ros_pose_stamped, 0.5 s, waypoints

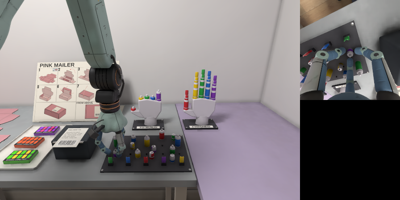R 349 87 32, 1 0 -100, 37 93 0, 27, tips 0 -22 147, 19 11 146, -19 11 146. Base. Camera -16 -276 400, 80 48 -36, 51 -86 -3
pose: {position: {x: 0.3490, y: 0.0866, z: 0.0322}, orientation: {x: 0.186, y: 0.982, z: 0.001, w: 0.003}}
gripper: {position: 0.0273}
thumb: {thumb_x: 0.0000, thumb_y: -0.0216, thumb_z: 0.1467}
index: {index_x: 0.0185, index_y: 0.0113, index_z: 0.1463}
middle: {middle_x: -0.0187, middle_y: 0.0108, middle_z: 0.1464}
base: {forward: 0.0000, left: 0.0000, turn_left: 0.000}

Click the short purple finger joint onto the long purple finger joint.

pose: {position: {x: 0.3494, y: 0.0868, z: 0.0267}, orientation: {x: 0.187, y: 0.982, z: 0.002, w: 0.005}}
gripper: {position: 0.0261}
thumb: {thumb_x: 0.0000, thumb_y: -0.0192, thumb_z: 0.1467}
index: {index_x: 0.0167, index_y: 0.0098, index_z: 0.1464}
middle: {middle_x: -0.0168, middle_y: 0.0098, middle_z: 0.1464}
base: {forward: -0.0002, left: 0.0000, turn_left: 0.000}
